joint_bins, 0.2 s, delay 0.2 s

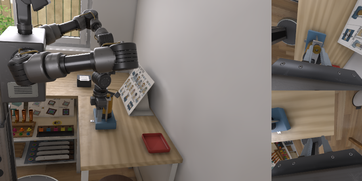R joints 108 25 -115 135 -67 0 16, 380 -181 961, 0 0 -100, 1 -100 0, 32. L joints 113 23 -117 112 -66 13 85, 485 170 999, 0 0 -100, 100 -5 0, 25. Torso joints 754. Base. Camera 162 -1164 1556, 35 85 -39, 94 -32 13

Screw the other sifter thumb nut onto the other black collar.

128 128 128 127 128 128 127 74 132 126 120 128 135 130 38 38 128 128 128 128
